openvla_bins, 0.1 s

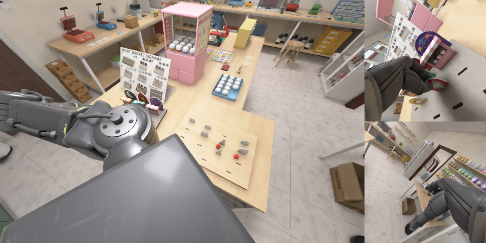R 550 203 51, 32 38 87, 78 -63 -1, 81, tips 13 -10 103, 18 89 104, 3 90 105, -11 90 102, -24 88 86. L -253 -52 760, -22 30 93, -27 90 -35, 7, tips 12 -25 105, 21 -44 106, 5 -46 104, -8 -34 50, -18 -34 45. Base. Head 57 54. Camera 1474, 0 -59 -80

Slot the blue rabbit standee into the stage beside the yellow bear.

128 128 128 128 128 128 255 128 128 128 128 128 128 128 128 128 128 128 128 128 128 128 130 123 121 128 131 133 103 128 129 128 128 126 128 128 125 128 128 128 128 128 128 128 128 128 128 128 128
